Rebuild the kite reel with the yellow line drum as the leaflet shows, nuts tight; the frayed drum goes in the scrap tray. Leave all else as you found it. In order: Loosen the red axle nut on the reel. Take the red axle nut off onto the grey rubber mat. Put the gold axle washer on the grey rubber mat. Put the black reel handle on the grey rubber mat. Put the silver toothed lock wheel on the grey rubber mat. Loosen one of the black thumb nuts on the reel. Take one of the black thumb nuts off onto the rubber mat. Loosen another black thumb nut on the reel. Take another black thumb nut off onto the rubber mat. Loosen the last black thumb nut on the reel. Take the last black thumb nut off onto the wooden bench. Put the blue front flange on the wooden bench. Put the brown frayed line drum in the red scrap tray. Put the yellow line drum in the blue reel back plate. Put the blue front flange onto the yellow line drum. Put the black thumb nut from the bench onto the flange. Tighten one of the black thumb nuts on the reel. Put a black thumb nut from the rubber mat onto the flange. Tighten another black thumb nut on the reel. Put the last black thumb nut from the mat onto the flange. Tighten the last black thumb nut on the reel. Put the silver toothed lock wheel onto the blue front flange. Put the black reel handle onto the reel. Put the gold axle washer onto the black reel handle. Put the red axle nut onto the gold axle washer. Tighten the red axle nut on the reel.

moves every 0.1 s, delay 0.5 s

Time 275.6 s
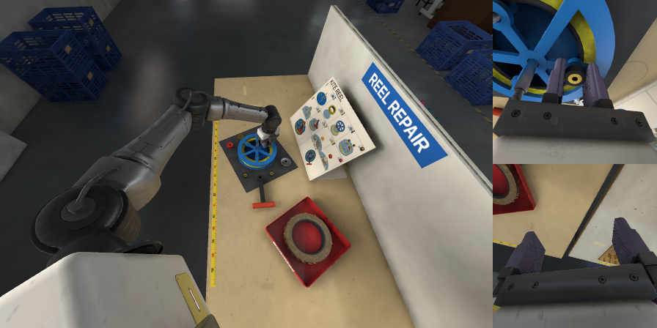C560 R599597201500600500561500421094e593559120 L526670375500600500597500526026e456590350 E552560

L500500500500514499500
hold
hold
L500500500500500500510
hold
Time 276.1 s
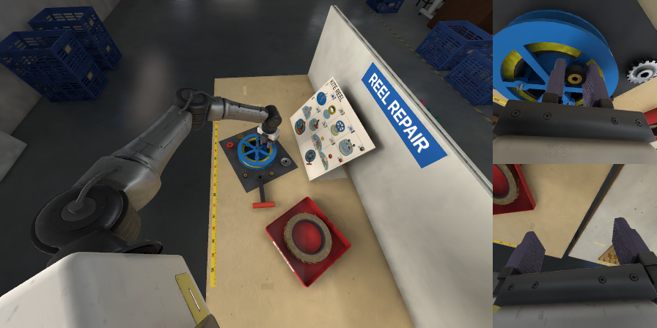C560 R599597201500600500561500421094e593559120 L526670375499600500571500430026e456590350 E552560

hold
hold
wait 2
L500500500500496500500
L500500500500476500500e501497501
L500500501500454500500
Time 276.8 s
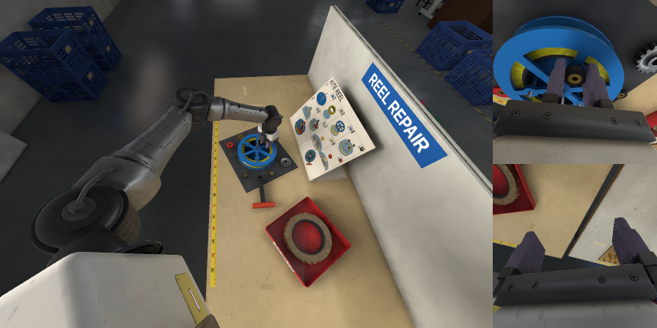C560 R599597201500600500561500421094e593559120 L526670375500600500567500426026e456590350 E552560

L500500500500441500500
L500500500500438500500
L500501500500439500500e500499500
L500500500500439500500
L500499500500439500500
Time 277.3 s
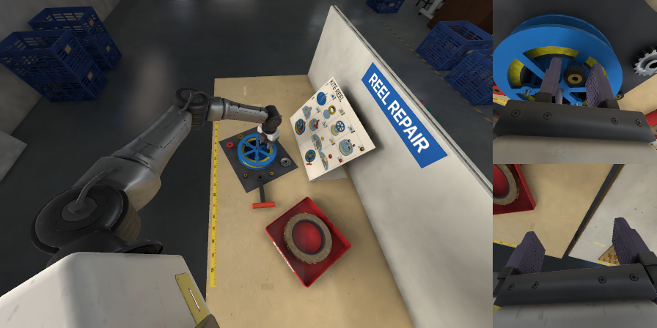C560 R599597200500600500561500421094e593560120 L526670375500600500582500443036e456590350 E552560

L500500500500439501500
L500501500500438501500e501500499
L501500500500438500500
L500499500500439500500
L499500500500439500500e501500501
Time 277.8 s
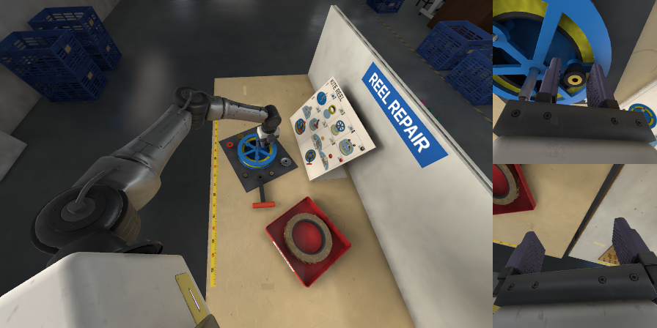C560 R599597201500600500561500421094e593559120 L526670376500600500593500537036e456590350 E552560

L500500500500439500500
L501500500500439500500
L500500500500439500500
L500500500500439500500e500500500
L499500500500438501500
